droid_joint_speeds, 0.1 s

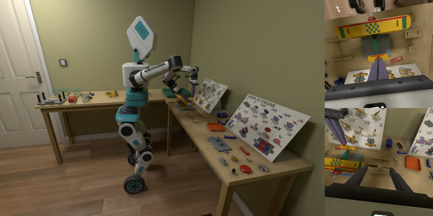R joints 119 32 -122 137 -132 71 -69, 466 -109 164, 70 6 -71, 9 -100 0, 83. L joints 97 12 -100 53 -79 88 46, 597 109 132, 0 0 -100, -10 99 0, 3. Torso joints 341. Base. Camera 100 -1315 563, 12 92 -36, 99 -12 2

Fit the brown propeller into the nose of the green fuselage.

[0.00, 0.01, 0.00, 0.00, -0.01, 0.00, 0.00, 0.40, -0.05, -0.04, -0.01, -0.03, -0.02, -0.04, 0.01, 1.00, 0.000, 0.000, 0.000, 0.00]
